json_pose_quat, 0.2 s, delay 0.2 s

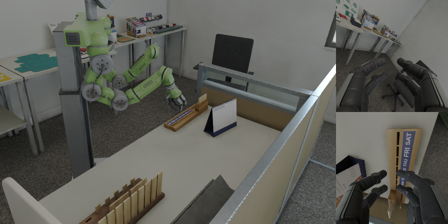R 534 -120 127, 40 4 -91, -67 69 -26, 20, tips 18 -18 146, 18 18 146, -18 18 146, -18 -18 146. L 420 481 334, 11 98 -15, 81 0 58, 20, tips 19 18 147, 18 -18 147, -18 -18 147, -18 18 147. Base. Camera 215 -1626 939, 14 86 -48, 99 -14 4
{"right": {"position": [0.534, -0.120, 0.127], "rotation": [0.198, -0.387, 0.899, -0.061], "gripper": 0.020, "thumb": [0.018, -0.018, 0.146], "index": [0.018, 0.018, 0.146], "middle": [-0.018, 0.018, 0.146], "ring": [-0.018, -0.018, 0.146]}, "left": {"position": [0.420, 0.481, 0.334], "rotation": [0.264, -0.380, -0.655, -0.597], "gripper": 0.020, "thumb": [0.019, 0.018, 0.147], "index": [0.018, -0.018, 0.147], "middle": [-0.018, -0.018, 0.147], "ring": [-0.018, 0.018, 0.147]}, "base": [0.000, 0.000, 0.000]}

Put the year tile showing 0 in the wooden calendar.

{"right": {"position": [0.535, -0.120, 0.126], "index": [0.018, 0.018, 0.147]}, "left": {"position": [0.421, 0.482, 0.333], "rotation": [0.264, -0.381, -0.655, -0.596], "index": [0.018, -0.018, 0.146], "ring": [-0.018, 0.019, 0.147]}, "base": [-0.020, -0.015, 0.003]}
